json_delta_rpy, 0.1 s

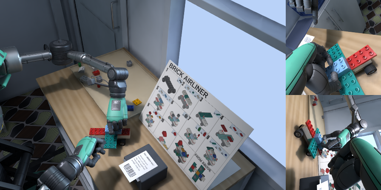R 516 -108 960, 63 31 -71, -8 94 34, 0, tips 21 44 80, 17 47 124, 6 44 75, -10 40 66, -22 39 60. L 548 38 901, -1 -2 -100, 9 100 -2, 8, tips 18 -31 105, 18 -63 107, 6 -45 63, -11 -43 56, -22 -42 51. Base. Camera 622 -628 1717, 4 72 -69, 100 -6 0

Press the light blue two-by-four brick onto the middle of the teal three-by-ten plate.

{"left": {"position": {"x": 0.3, "y": 0.0, "z": 1.2}, "grip": 0.00}}
